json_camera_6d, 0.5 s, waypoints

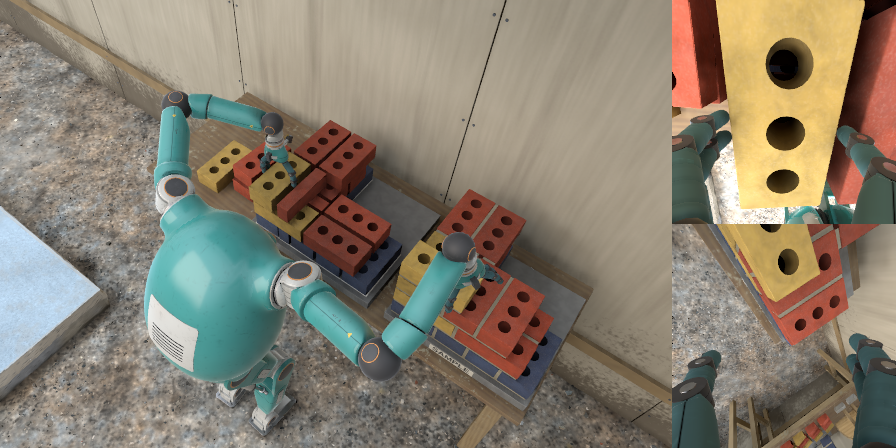R 349 175 1426, 33 52 79, 84 -54 1, 126, tips 0 -75 146, 12 74 147, -12 74 147. L -196 -169 1945, 2 63 78, 79 46 -40, 110, tips 0 64 145, 12 -63 147, -12 -63 147. Base. Camera 1704, 4 -59 -80
{"right": {"position": [0.349, 0.175, 1.426], "rotation": [-0.435, -0.660, 0.612, 0.839, -0.544, 0.009], "gripper": 0.126, "thumb": [0.000, -0.075, 0.146], "index": [0.012, 0.074, 0.147], "middle": [-0.012, 0.074, 0.147]}, "left": {"position": [-0.196, -0.169, 1.945], "rotation": [0.607, -0.627, 0.489, 0.795, 0.460, -0.396], "gripper": 0.110, "thumb": [0.000, 0.064, 0.145], "index": [0.012, -0.063, 0.147], "middle": [-0.012, -0.063, 0.147]}, "base": [0.000, 0.000, 0.000]}

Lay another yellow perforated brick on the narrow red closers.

{"right": {"position": [0.349, 0.174, 1.426], "rotation": [-0.435, -0.660, 0.613, 0.839, -0.545, 0.008], "gripper": 0.126, "thumb": [0.000, -0.075, 0.146], "index": [0.012, 0.074, 0.147], "middle": [-0.012, 0.074, 0.147]}, "left": {"position": [-0.181, -0.165, 1.931], "rotation": [0.614, -0.621, 0.487, 0.781, 0.386, -0.492], "gripper": 0.103, "thumb": [0.000, 0.064, 0.145], "index": [0.012, -0.063, 0.147], "middle": [-0.012, -0.064, 0.147]}, "base": [0.000, 0.000, 0.000]}
